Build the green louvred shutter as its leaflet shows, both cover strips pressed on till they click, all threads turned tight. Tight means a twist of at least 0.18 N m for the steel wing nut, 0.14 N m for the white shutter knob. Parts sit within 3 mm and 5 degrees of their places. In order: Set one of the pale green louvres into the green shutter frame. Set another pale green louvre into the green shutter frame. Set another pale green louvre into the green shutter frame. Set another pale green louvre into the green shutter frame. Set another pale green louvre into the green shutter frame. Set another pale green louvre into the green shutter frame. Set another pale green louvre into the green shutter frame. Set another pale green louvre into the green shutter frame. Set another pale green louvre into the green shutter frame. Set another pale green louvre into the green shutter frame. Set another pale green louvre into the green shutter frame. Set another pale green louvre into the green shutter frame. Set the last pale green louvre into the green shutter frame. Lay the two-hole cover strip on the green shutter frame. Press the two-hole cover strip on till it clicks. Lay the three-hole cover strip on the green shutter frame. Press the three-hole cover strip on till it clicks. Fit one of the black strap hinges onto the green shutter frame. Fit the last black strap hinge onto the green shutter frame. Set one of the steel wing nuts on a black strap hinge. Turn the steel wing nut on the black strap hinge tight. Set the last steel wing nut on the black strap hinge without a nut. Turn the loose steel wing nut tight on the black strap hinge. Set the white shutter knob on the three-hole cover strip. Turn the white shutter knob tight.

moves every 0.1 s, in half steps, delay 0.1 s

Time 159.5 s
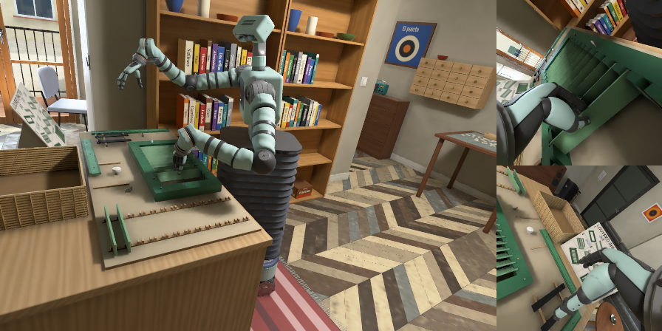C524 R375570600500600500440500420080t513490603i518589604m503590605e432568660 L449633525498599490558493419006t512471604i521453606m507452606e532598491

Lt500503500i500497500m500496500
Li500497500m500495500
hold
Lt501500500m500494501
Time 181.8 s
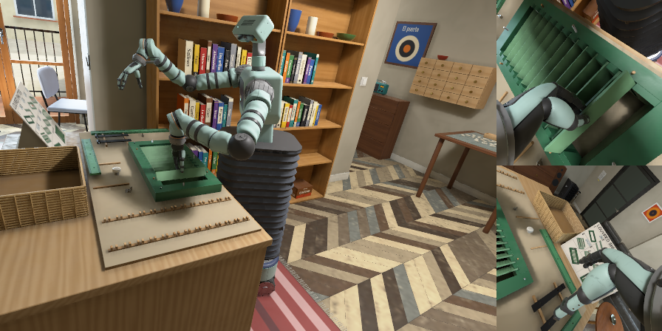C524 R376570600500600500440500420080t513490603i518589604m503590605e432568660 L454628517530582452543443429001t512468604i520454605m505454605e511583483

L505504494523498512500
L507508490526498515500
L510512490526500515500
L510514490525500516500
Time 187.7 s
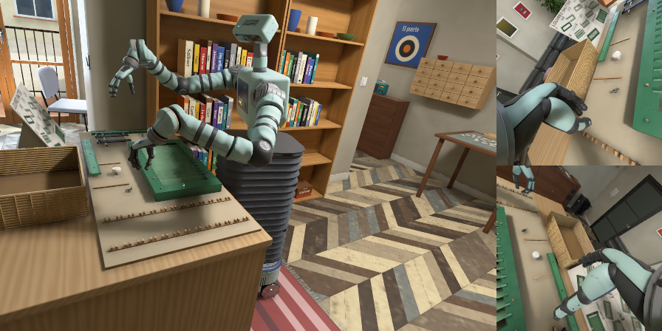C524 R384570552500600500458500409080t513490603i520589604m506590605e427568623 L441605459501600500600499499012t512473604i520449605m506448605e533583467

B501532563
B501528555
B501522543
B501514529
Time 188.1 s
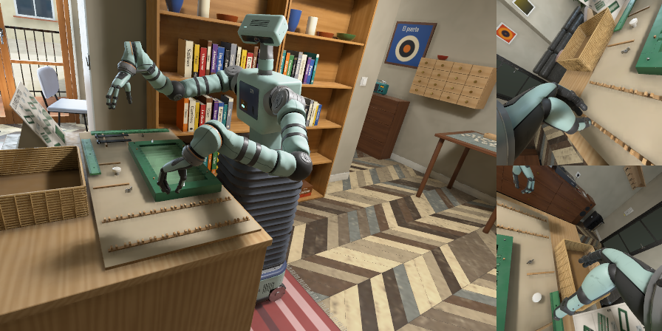C524 R398570515500600501474501403080t513490603i520589604m506590605e428568594 L470605434500600500599500516012t512473604i520449605m506448605e559583457

B501506513
hold
hold
hold
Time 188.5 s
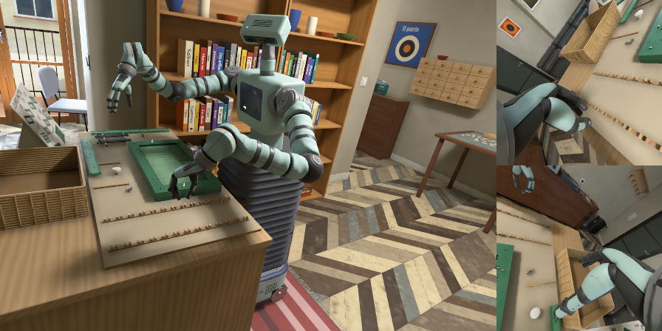C524 R399570512500600500476500403080t513490603i520589604m506590605e428568590 L473604432501600500598499518012t512473604i520449605m506448605e563582456

hold
hold
hold
hold
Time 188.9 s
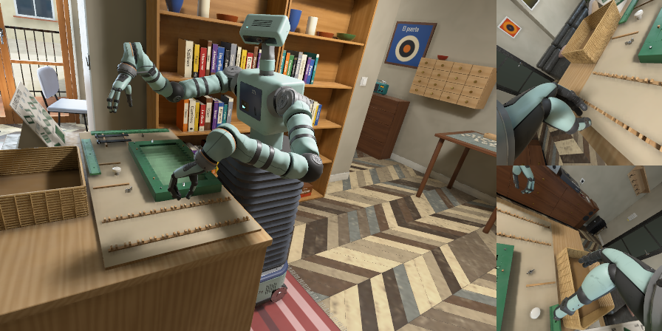C524 R400570511500600500476500403080t513490603i520589604m506590605e428568590 L474604431500600500598500518012t512473604i520449605m506448605e563583457

hold
E494501
E472504
E440508
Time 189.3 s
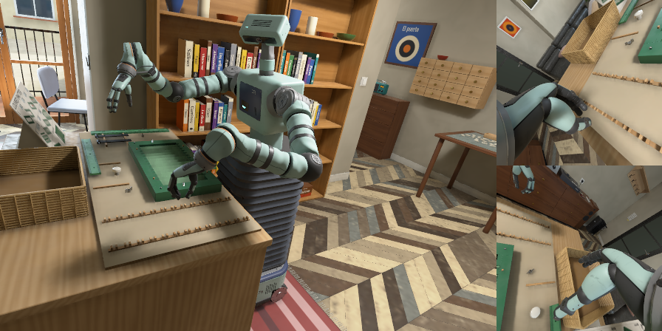C524 R400570512500600500476500403080t513490603i520589604m506590605e428568590 L473604431501600500598499518012t512473604i520449605m506448605e563583457

E408511
E388514
E385514
E401512
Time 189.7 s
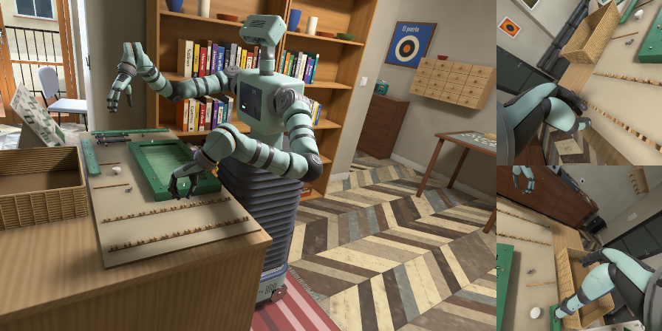C524 R400570512500600500476500403080t513490603i520589604m506590605e428568590 L473604431501600500598499518012t512473604i520449605m506448605e563583457

E432508
hold
hold
hold
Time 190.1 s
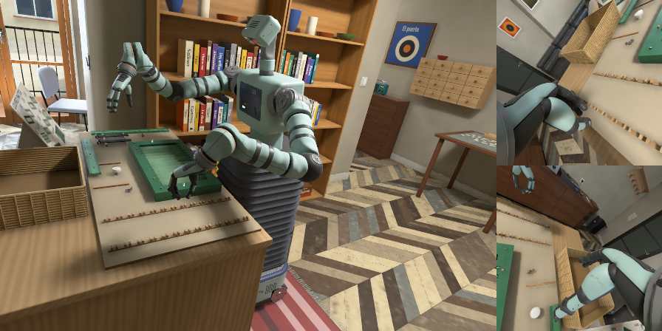C524 R400570512500600500476500403080t513490603i520589604m506590605e428568590 L473604431501600500598499518012t512473604i520449605m506448605e563583457

hold
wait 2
R500502506500502500500i500499501m500499500
R496508524500510500500t500506501i500491501m500494500
R488516547500522500500t500511501i500486501m500488500
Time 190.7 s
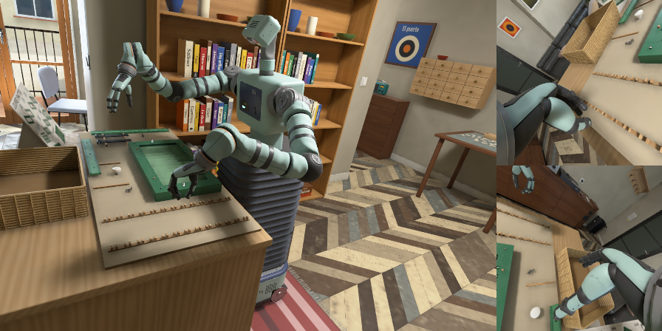C524 R400570512500600500474500403080t513490603i520589605m506589605e427569592 L473604431501600500598499518012t512473604i520449605m506448605e563583457

R479526571500534500500t500512501i500488500m500488500
R474532593500544500500t500509500i500499499m500493500
R470536602500548500500t500511500i500497500m500495500
R470538604501550498500t500501500m500498500e496538571
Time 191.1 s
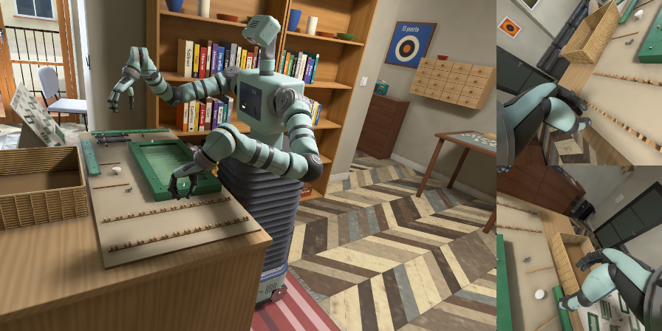C524 R394576529500600500448500414061t513503605i520576605m505577605e425579607 L473604431501600500598499518012t512473604i520449605m506448605e563583457

R470538604501552498500t500504500m500498500e499534568
R468538603501552498500t501518498i500490500m500491499e501526568
R467538605501552498500t499500500i500499500m500498500e504522567
R467536605503552499500t500495500e507518564
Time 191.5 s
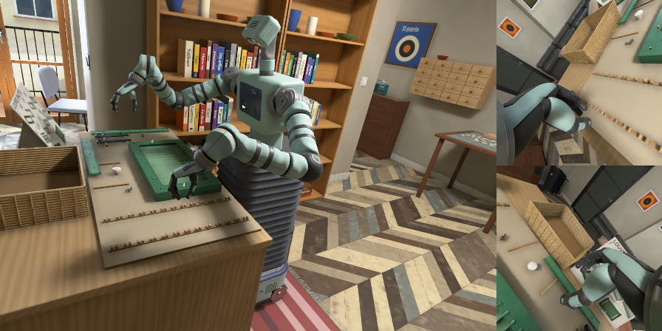C524 R388583549500600499422500437049t513511605i520571606m505573605e425585620 L473604431500600500598500518012t512473604i520449605m506448605e563583457

R467538605503552499500
R469538606502552501500t500496500m500501500
R469538606502552501500
R468538603501552498500
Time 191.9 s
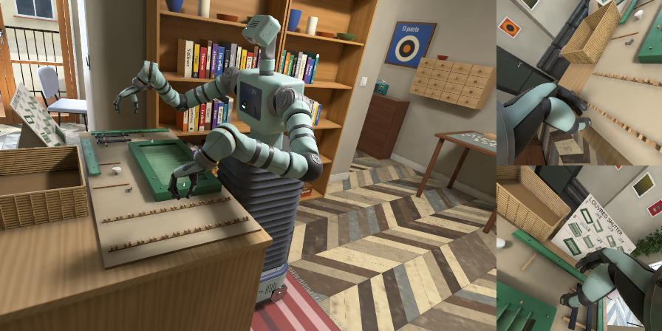C524 R380592575500600499403500477053t513506605i520572605m506573605e429591638 L473604431501600500598500518012t512473604i520449605m506448605e563583457

R467538605501554498500
R467540605502552501500e518512538
R468538603502552501500
R469538606503552499500
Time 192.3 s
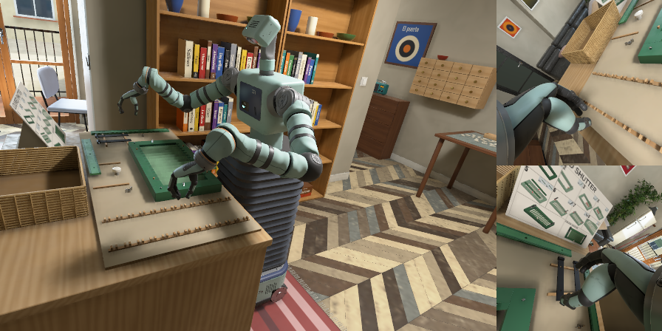C524 R373600597501600499401501517053t513506605i520572605m506573605e434594648 L473604431501600500598499518012t512473604i520449605m506448605e563583457

R469540606500552500500
R467540605500554500500
R467538605502554501500
R470538604502552501500
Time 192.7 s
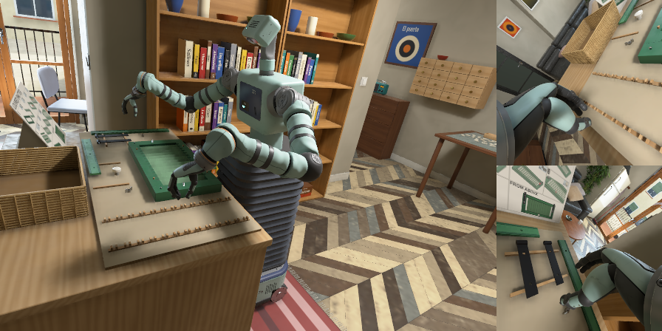C524 R366608620501600498416502554053t513506605i520572605m506573605e437595654 L473604432501600500598500518012t512473604i520449605m506448605e563583457

R470542602502550501500
R472548596502548501500e494486511
R478558575502538501500
R486566550500526500500
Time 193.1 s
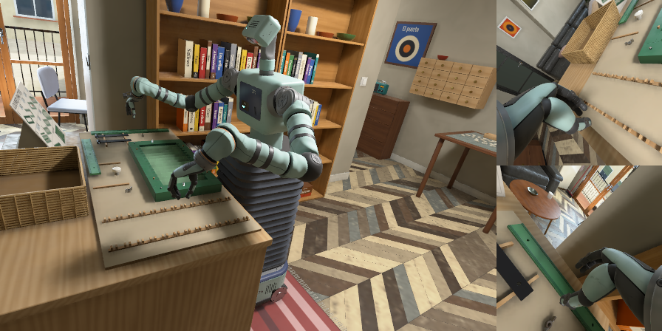C524 R359617641501600499441501581053t513506605i520572605m506573605e437594657 L473604432501600500598499518012t512473604i520449605m506448605e563583457

R495560526500514500500
R499546508
R501524503
hold
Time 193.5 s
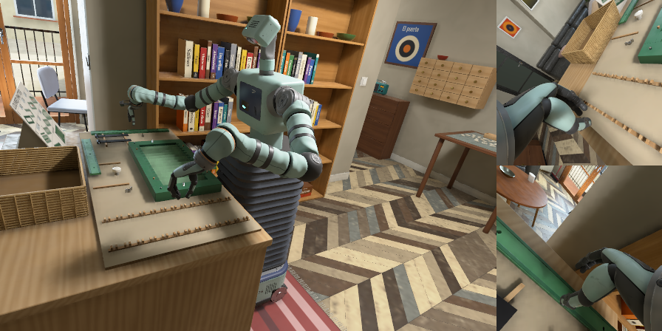C524 R358629646501600499449501586053t513506605i520572605m506573605e438595657 L473604432501600500598499518012t512473604i520449605m506448605e563583457

hold
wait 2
R501502498
hold
hold
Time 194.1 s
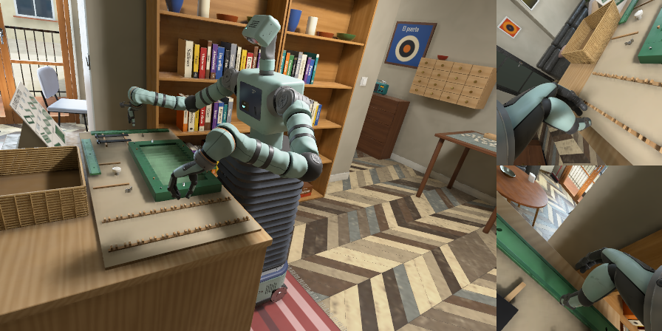C524 R358629646501600499449501586053t513506605i520572605m506573605e438595657 L473604432501600500598499518012t512473604i520449605m506448605e563583457

hold
R503518499
R503534497501500503500
R503538497
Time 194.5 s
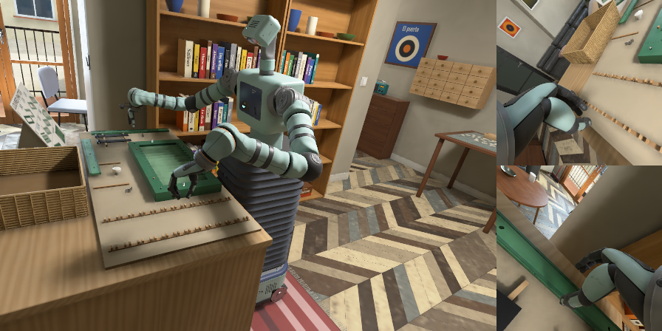C524 R358633645500600499449500586053t513506605i520572605m506573605e439596656 L473604432501600500598499518012t512473604i520449605m506448605e563583457

R503538499502500501500
R502534501
R502526501
R502514501
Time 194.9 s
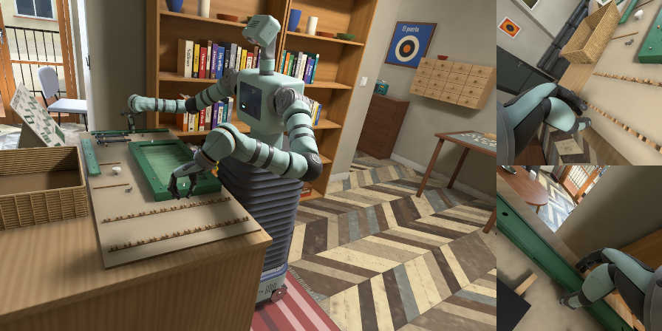C524 R358639645500600500449500586053t513506605i520572605m506573605e439597656 L473604432501600500598499518012t512473604i520449605m506448605e563583457

hold
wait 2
Rt500505500i500496500m500495500
hold
Ri500496500m500495500
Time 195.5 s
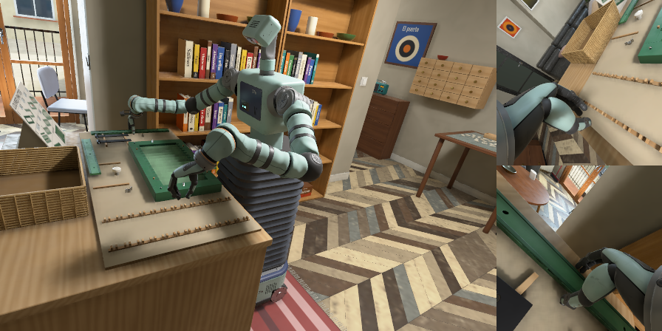C524 R358639645500600500449500586051t513507605i520570605m505570605e439597655 L473604431501600500598499518012t512473604i520449605m506448605e562583457

Ri500495500m500495500
Rt500505500i500495500m500495500
Ri500495500m500499500
Ri501500500
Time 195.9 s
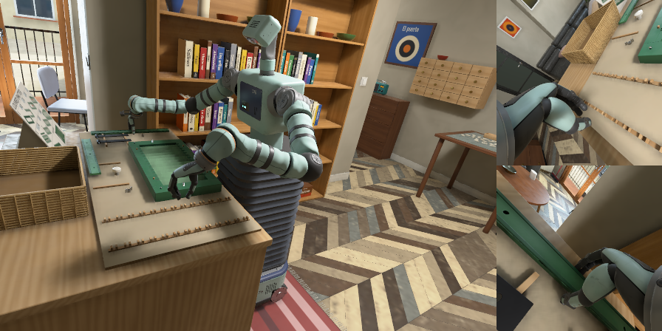C524 R358639645500600500449500586046t513507605i520565606m505567606e439597655 L474604431501600500598499518012t512473604i520449605m506448605e562583457

Ri500501500
hold
Rt500501500i500499500
Rt500508499i500496499m500496499
Rt501516498i500492498m500492498
Rt501521497i499490498m500490497
hold
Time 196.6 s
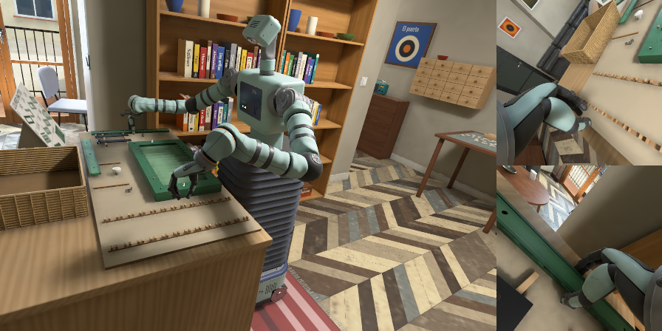C524 R358639645500600500449500586042t513510604i520564605m506566605e439597655 L473604431501600500598499518012t512473604i520449605m506448605e562583457

hold
hold
R502484501
R502458501e493488508
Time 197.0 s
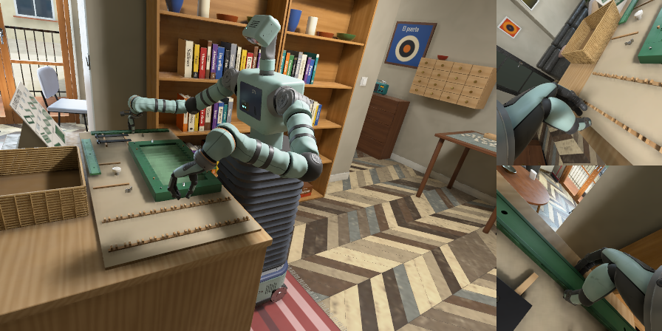C524 R358639645500600500449500586036t513516604i520563605m506565605e439597656 L473604432501600500598499518012t512473604i520449605m506448605e562583457

R503430499t502517497i499487498m499490498
R505418493500496500500
R516426467500486500500i499488498
R529442436500474500500t502519496
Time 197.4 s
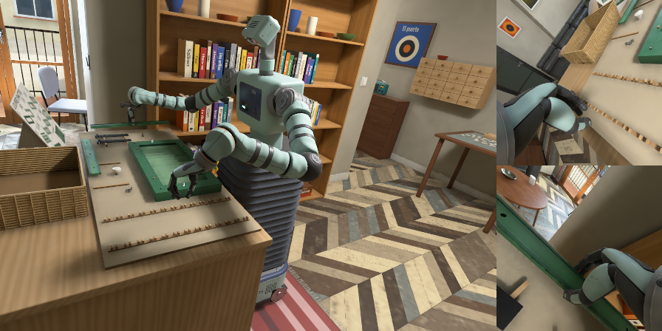C524 R359624643500600500446500584035t513514604i520561605m505562605e438595656 L473604432501600500598499518012t512473604i520449605m506448605e563583457

R538468411500466500500e504514482
R545490397501460498500e505518479
R546498393501458498500i499490498m500493499e505520474
R547502391498456499500e502518471
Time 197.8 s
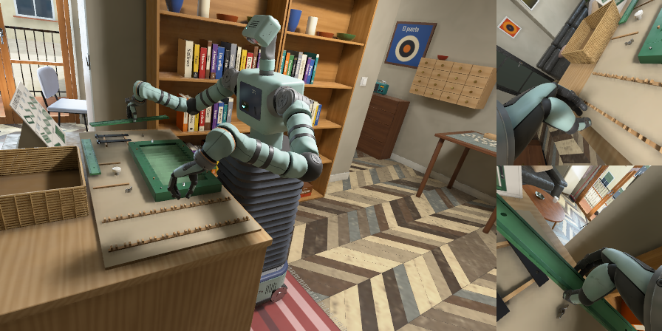C524 R367618623499600501425499567035t513514604i520561605m505562605e440600653 L473604431501600500598499518012t512473604i520449605m506448605e563583457

R547502391498456499500e499514468
R547500391498458499500e496510464
R547500391498458499500e492506461
R547500391499456497500e489502458
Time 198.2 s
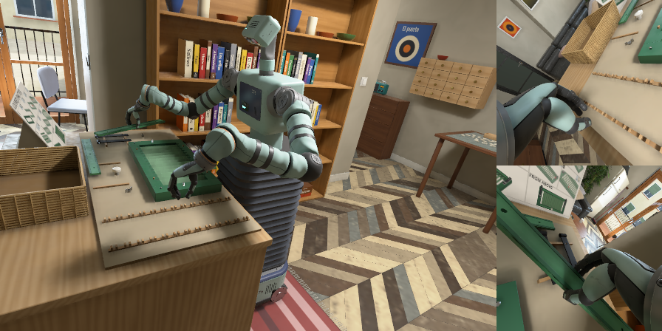C524 R377618599499600500408499539035t513514604i520562605m505562605e440603646 L473604431501600500598499518012t512473604i520449605m506448605e563583457

R547500391499456497500e488500456
R547500391498456499500e487498453
R547498391498456499500e486494450
R549500392498456499500e485492446
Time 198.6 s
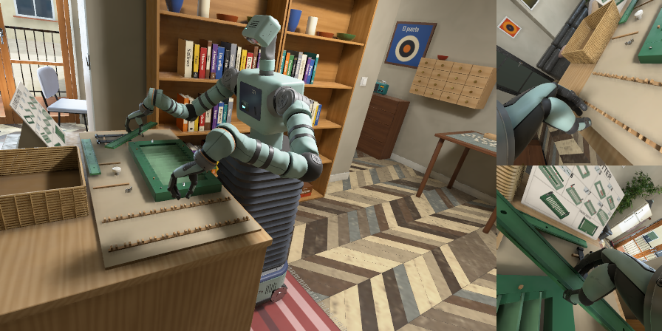C524 R387617575500600500400500507035t513514604i520562605m505562605e438603636 L473604431501600500598499518012t512473604i520449605m506448605e563583457

R549500392498456499500e486490444
R547500391498456499500e486486442
R546498393498458499500e488482438
R546500395498458499500e490482439
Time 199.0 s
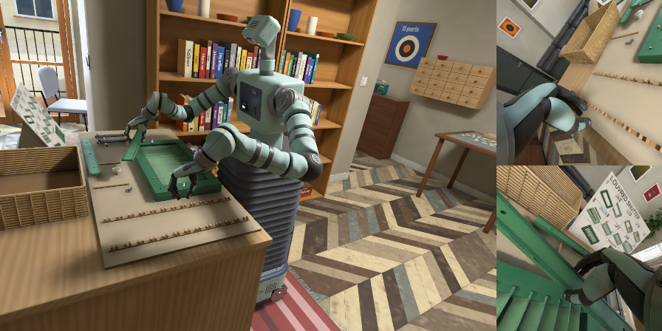C524 R398617550500600501403500474035t513514604i520562605m505562605e435600623 L473604431501600500598499518012t512473604i520449605m506448605e563583457

R542510405498462499500e494484445
R534520423498468499500
R520528454497480501500
R510532484496492501500
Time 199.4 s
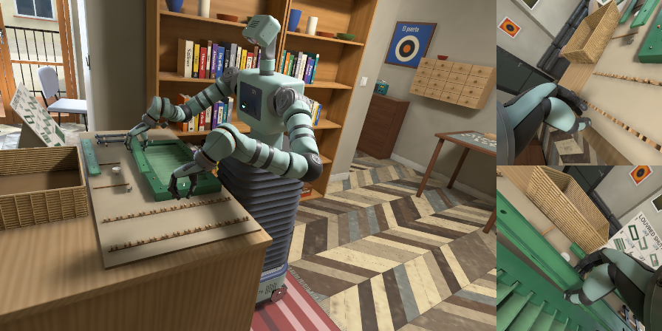C524 R406620531500600501413501451035t513514604i520562605m505562605e435598614 L473604431501600500598499518012t512473604i520449605m506448605e563583457

R503522499
hold
hold
hold
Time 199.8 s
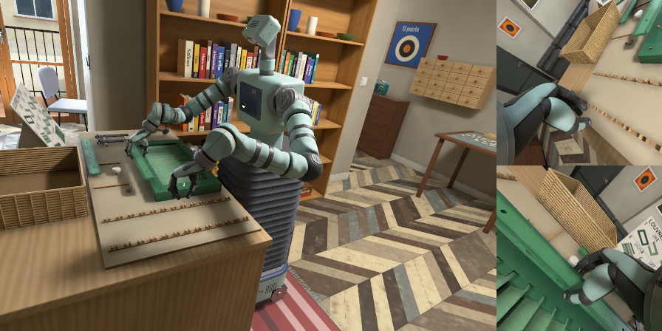C524 R406624530500600499414500449035t513514604i520562605m505562605e436599615 L473604431501600500598499518012t512473604i520449605m506448605e563583457

R516504510499500502500
R528510516t501519496
R528512516499500504500
R523514514
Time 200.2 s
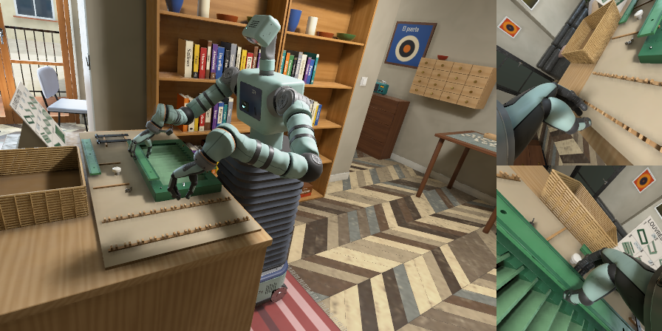C524 R411625532498600499414498449035t512514604i520562605m505562605e438602617 L473604431501600500598499518012t512473604i520449605m506448605e563583457

R512510508
R503504503502500501500
hold
hold
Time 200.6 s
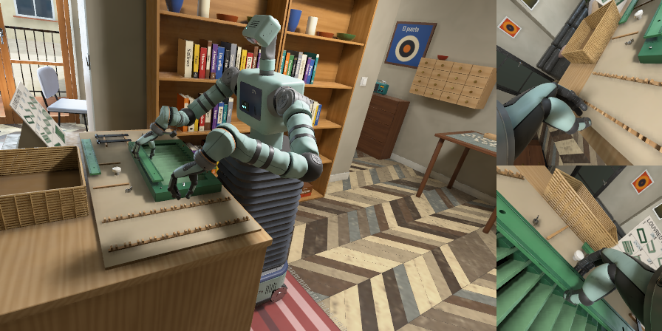C524 R412626533497600500414498449035t512514604i520562605m505562605e439603618 L473604431501600500598499518012t512473604i520449605m506448605e563583457

hold
R499502504499502502500
hold
R499502502500502500500
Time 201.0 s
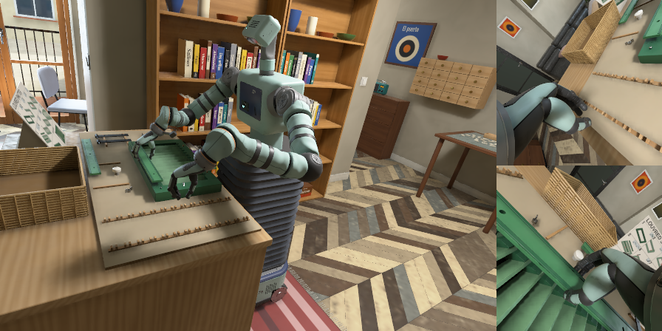C524 R412627533497600500414497450035t512514604i520561605m505562605e439603618 L473604431501600500598499518012t512473604i520449605m506448605e563583457

hold
hold
R501500503
hold
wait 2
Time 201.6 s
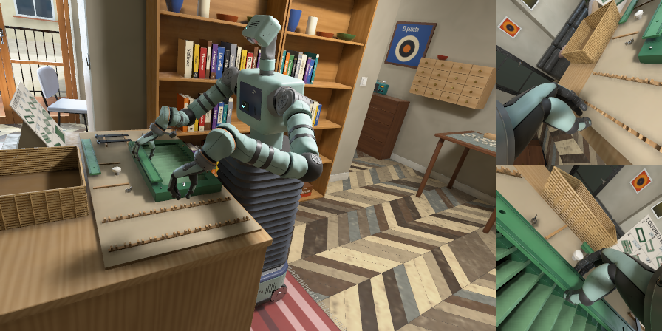C524 R412627533497600500413497450035t512514604i520561605m505562605e439603618 L473604431501600500598499518012t512473604i520449605m506448605e563583457

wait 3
R501502503499500502500
R501504503
R501506503499502502500
R501508503
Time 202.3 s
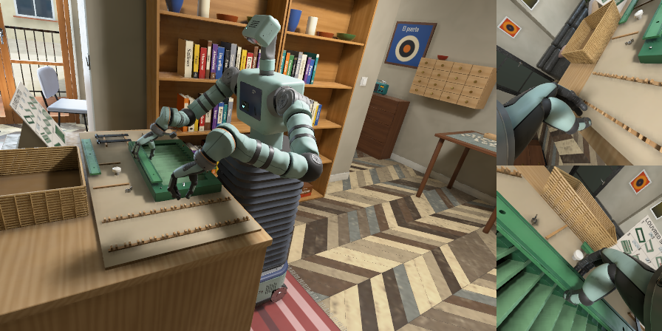C524 R412627533496600500413496451035t512514604i520562605m505562605e439604618 L473604431501600500598499518012t512473604i520449605m506448605e563583457

R501508503
R501506503500498500500
R501506503
R499506502500502500500
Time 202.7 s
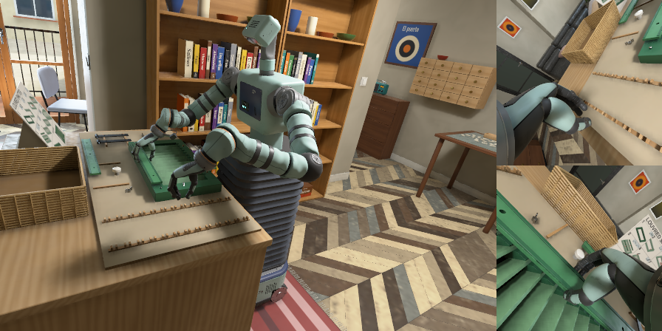C524 R412629533496600500413496450035t512514604i520561605m505562605e439604618 L473604431501600500598499518012t512473604i520449605m506448605e563583457

R499506502
R501506503500500500500
R501508503
R499508502
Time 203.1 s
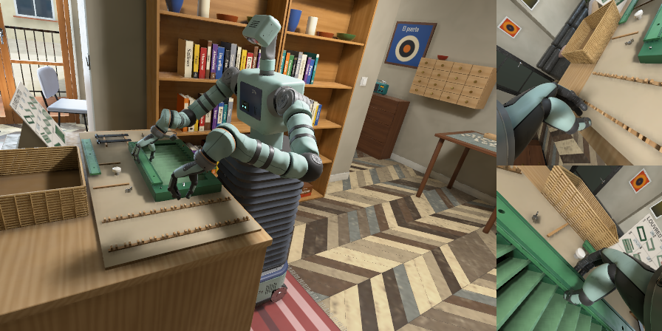C524 R412630533496600500413496451035t512514604i520561605m505562606e440604618 L473604431501600500598499518012t512473604i520449605m506448605e563583457

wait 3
Rt501510499i499495499m500496499
Rt500501500i500500501m500499500
Rt500499500i500501500m500501500
Rt500499500i500502500m500502500
Rt500498500m500502500
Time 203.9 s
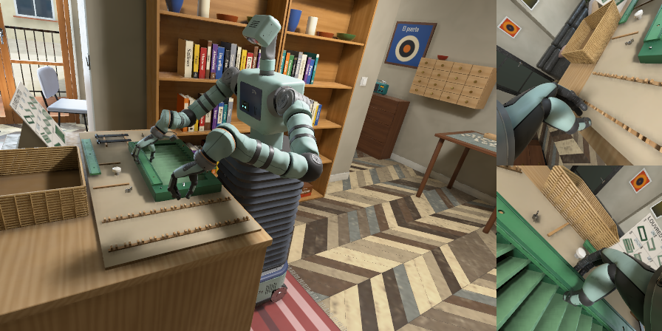C524 R412630533496600500413496451038t511512604i520563606m506564606e440604618 L473604431501600500598499518012t512473604i520449605m506448605e562583457

Rt500498500i500503500m500503500
Rt501493500i500508500m500508500
Rt501494500
Rt501497500
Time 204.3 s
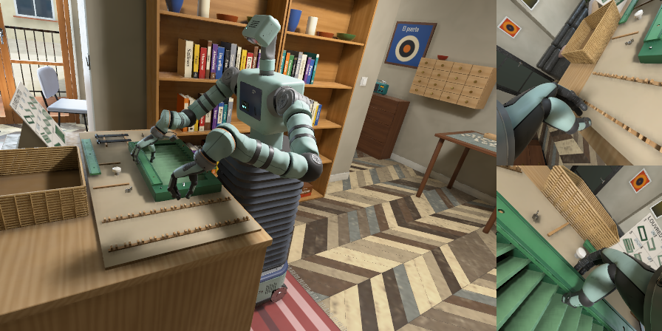C524 R412630533496600500413496451050t512507604i520570606m506570606e440604618 L473604431501600500598499518012t512473604i520449605m506448605e563583457

hold
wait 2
R504492506
R509478510499498497500
R522478516499498496500
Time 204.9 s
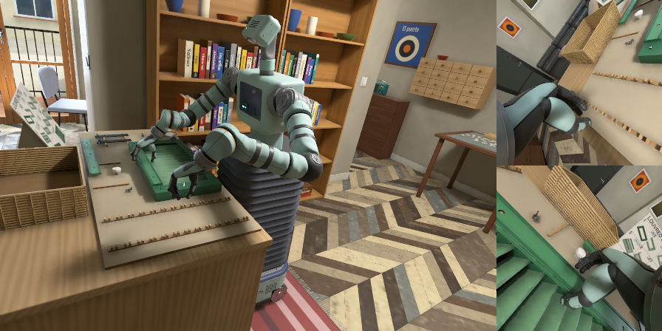C524 R412628534496600500413496451052t512507604i520572606m506572606e440604618 L473604431501600500598499518012t512473604i520449605m506448605e563583457

R537492526500496494500e503508516
R536508525500496494500e504508518
R518520515
R504524506
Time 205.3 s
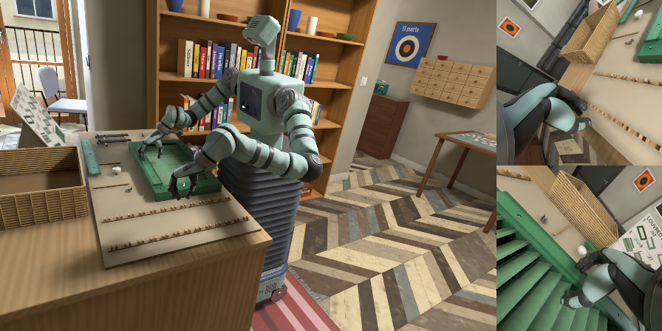C524 R419627538500600499414500449052t512507604i520572606m506572606e441606622 L473604431500600500598500518012t512473604i520449605m506448605e563583457

R501526503m500499500
R501528503
hold
hold
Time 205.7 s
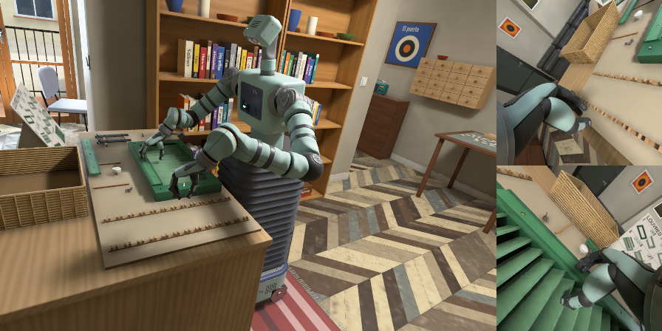C524 R419628538498600498414497449053t512507604i520572605m505573605e441607623 L474604432500600500598500518012t512473604i520449605m506448605e562583457

R499506504
R499486504
R499460502
R501440503
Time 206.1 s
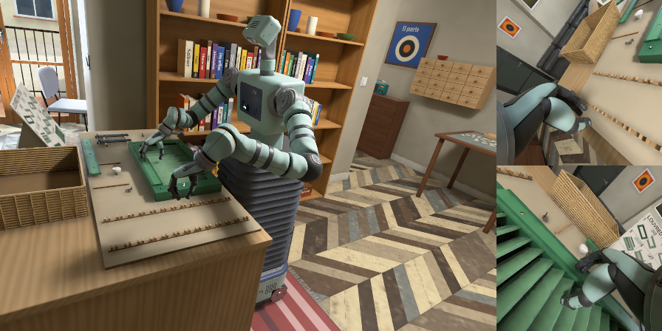C524 R419626538500600499414499449052t513507604i520572606m506572605e441606621 L473605431501600500598499518012t512473604i520449605m506448605e562583456

R503448503
R503466503
R501484503
hold
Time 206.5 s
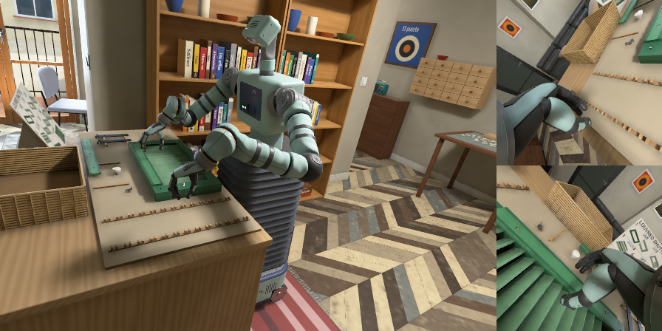C524 R419616538500600499414500449052t513507604i520572606m506571605e440605618 L474604431500600500598500518012t512473604i520449605m506448605e563583457

hold
hold
B500499501
B498492510
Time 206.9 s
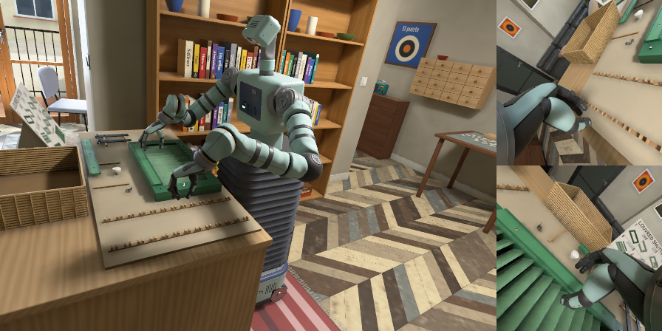C524 R419616538500600500414500449052t513507604i520572606m506571605e440605618 L473604431501600500598499518012t512473604i520449605m506448605e563583457

B494480527
B490467543
B488458554
B487454559
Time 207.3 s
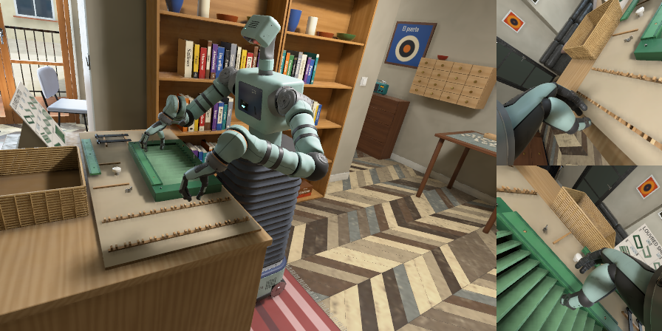C524 R422616537500600500420500440052t513507604i520572606m506571605e433605621 L486605436500600500596499528012t512473604i520449605m506448605e574582474

B488456557
B489462548
B492474534
B496488517
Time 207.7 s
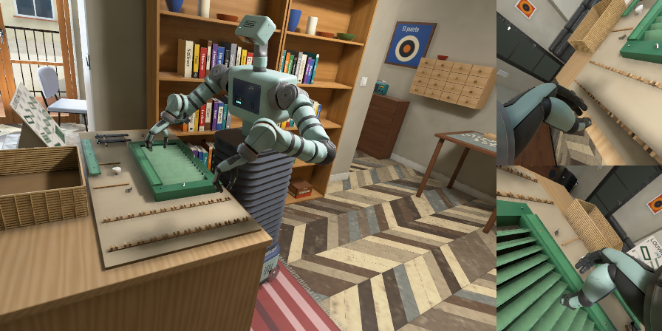C524 R424616539501600499430500428052t513507604i520572606m506571605e424605621 L504604450501600500591499542012t512473604i520449605m506448605e585583497

hold
hold
hold
hold
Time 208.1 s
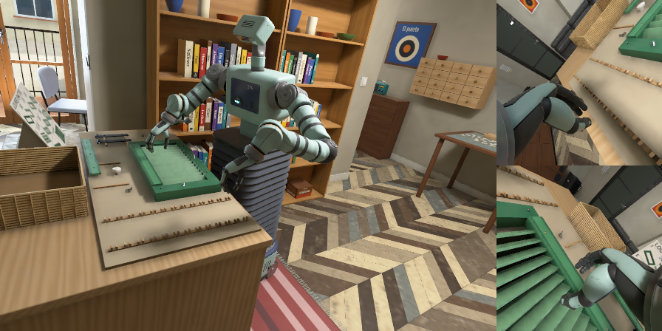C524 R426616537500600500432500427052t513507604i520572606m506571605e423605621 L507605449500600500590499544012t512473604i520449605m506448605e586583499

hold
hold
R500502500
hold
